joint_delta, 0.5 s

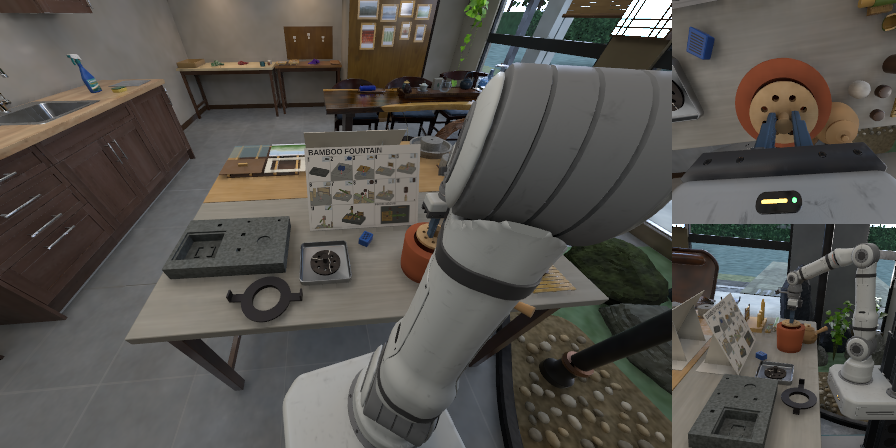R joints 41 2 118 0 60 -28, 356 -260 162, 0 0 -100, -24 -97 0, 21. Torso joints 370. Base. Camera 4 128 606, 71 -19 -68, -27 -96 0

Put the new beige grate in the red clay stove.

R499512518500470501479 B500500500
